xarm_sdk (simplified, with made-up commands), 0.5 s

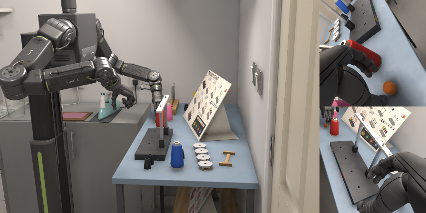R 331 -272 1094, -21 26 -94, 77 64 0, 40, tips 12 13 105, 20 65 106, 5 66 105, -8 34 55, -18 33 50. L 383 291 909, 3 0 -100, -25 97 0, 40, tips 13 -13 104, 20 -66 105, 5 -65 105, -8 -34 56, -18 -32 50. Base. Camera 671 -1607 1449, -14 96 -25, 99 13 -3
right.set_servo_cartesian([330.8, -272.0, 1094.3, 179.8, -19.7, 129.9])
right.set_gripper_position(419)
right.move_thumb(12.5, 13.2, 104.6)
right.move_index(19.8, 65.1, 105.7)
right.move_middle(5.2, 66.0, 105.4)
right.move_ring(-8.3, 34.3, 55.1)
right.move_little(-18.0, 32.5, 50.1)
left.set_servo_cartesian([382.5, 290.6, 909.0, -179.8, 2.0, -165.3])
left.set_gripper_position(423)
left.move_thumb(12.7, -12.8, 104.3)
left.move_index(19.8, -66.0, 104.9)
left.move_middle(5.2, -65.1, 104.8)
left.move_ring(-8.4, -33.9, 55.9)
left.move_little(-18.1, -32.4, 49.8)
base.move(0.0, 0.0, 0.0)

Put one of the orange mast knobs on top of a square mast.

right.set_servo_cartesian([330.9, -272.1, 1094.3, 179.8, -19.7, 129.9])
right.set_gripper_position(422)
right.move_thumb(12.5, 13.0, 104.5)
right.move_index(19.8, 65.2, 105.7)
right.move_middle(5.1, 66.1, 105.4)
right.move_ring(-8.4, 34.4, 54.4)
right.move_little(-17.8, 32.5, 50.1)
left.set_servo_cartesian([382.1, 289.1, 871.4, -180.2, 1.8, -165.3])
left.set_gripper_position(318)
left.move_thumb(12.7, -17.8, 104.3)
left.move_index(19.8, -61.0, 105.0)
left.move_middle(5.2, -61.1, 104.8)
left.move_ring(-8.4, -34.0, 56.0)
left.move_little(-17.9, -32.5, 49.6)
base.move(-0.2, -0.1, 0.0)
